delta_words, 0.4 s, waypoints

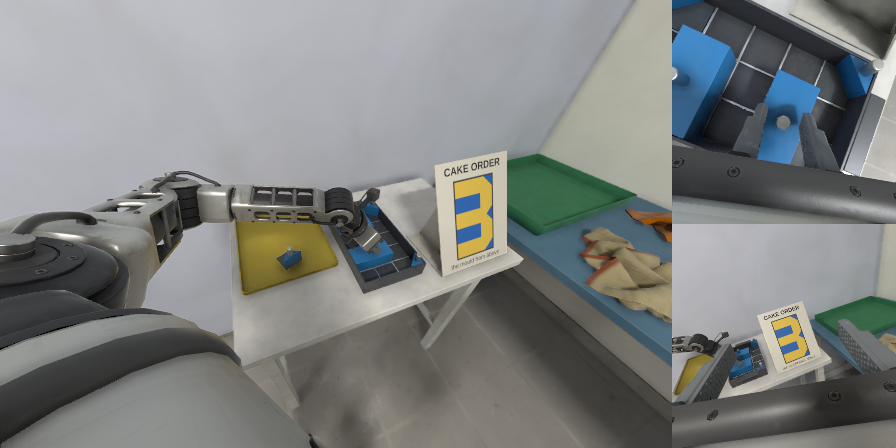R 428 92 -23, -5 7 100, 100 -2 5, 110. L 98 451 415, 45 85 28, 54 0 -84, 36. Head 34 42. Camera 524, 0 67 74, 100 0 0

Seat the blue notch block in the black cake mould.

R right 0 L left 67 up 40 near 3 cw 6 E499500
